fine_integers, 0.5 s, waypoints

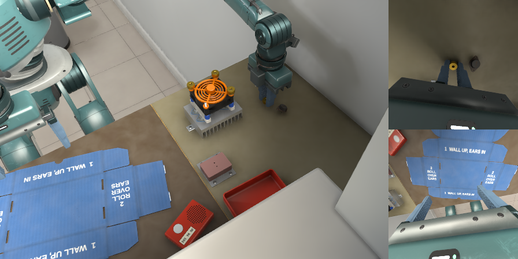R 417 13 988, 0 0 -100, 0 -100 0, 110. L 411 548 800, 1 -1 -100, 100 0 1, 19. Base. Camera 872 147 1459, -57 23 -79, 49 86 -10
41663,1301,98768,31412,-23,1,11000,41096,54804,79956,22149,22160,-10,1856,0,0,0

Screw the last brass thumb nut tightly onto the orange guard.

41661,1301,98796,31412,-22,2,11000,41099,54692,84806,21264,23008,1,1572,3,10,2
